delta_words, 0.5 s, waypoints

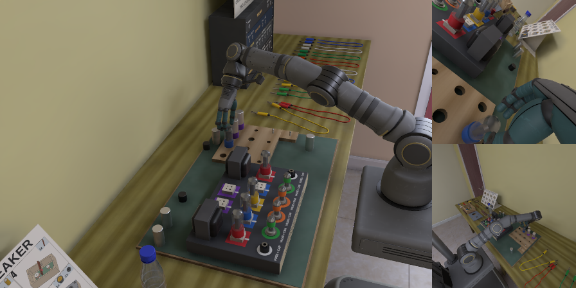R 1 680 1123, 0 100 -1, -51 -1 -86, 31, tips 13 17 104, 18 61 105, 3 61 105. Base. Camera 781, -3 55 83, 100 5 0

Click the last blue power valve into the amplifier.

R right 1 down 21 tipaway 0 close 11t500502500i500495500m500491500 B500500500
